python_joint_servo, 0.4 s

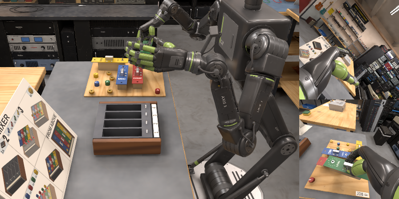R joints 3 51 15 137 57 -87 58, 393 -277 174, 11 45 -89, 96 -29 -2, 9, tips 15 35 124, 24 59 125, 6 59 125, -10 41 58, -21 41 53. L joints 21 27 19 138 43 -61 91, 469 254 419, 63 -77 9, -76 -64 -13, 96, tips 15 12 123, 21 -106 124, 4 -106 125, -13 -107 122, -28 -104 102. Torso joints 459. Base. Camera 573 1098 782, -12 -82 -55, -99 14 2
right.servo_j([0.056, 0.892, 0.255, 2.396, 1.002, -1.527, 1.012])
right.gripper.move(0.009)
right.move_thumb(0.015, 0.035, 0.124)
right.move_index(0.024, 0.059, 0.125)
right.move_middle(0.006, 0.059, 0.125)
right.move_ring(-0.010, 0.041, 0.058)
right.move_little(-0.021, 0.041, 0.053)
left.servo_j([0.364, 0.480, 0.333, 2.403, 0.748, -1.059, 1.595])
left.gripper.move(0.096)
left.move_thumb(0.015, 0.012, 0.123)
left.move_index(0.021, -0.106, 0.124)
left.move_middle(0.004, -0.106, 0.125)
left.move_ring(-0.013, -0.107, 0.122)
left.move_little(-0.028, -0.104, 0.102)
torso.move(0.459)
base.move(0.000, 0.000, 0.000)

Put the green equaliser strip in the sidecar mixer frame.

right.servo_j([0.597, 0.727, -0.326, 2.297, 0.530, -1.905, 1.464])
right.gripper.move(0.000)
right.move_thumb(0.017, 0.054, 0.117)
right.move_index(0.023, 0.050, 0.122)
right.move_middle(0.005, 0.050, 0.121)
right.move_ring(-0.010, 0.041, 0.057)
right.move_little(-0.021, 0.042, 0.051)
left.servo_j([0.363, 0.481, 0.336, 2.405, 0.751, -1.059, 1.595])
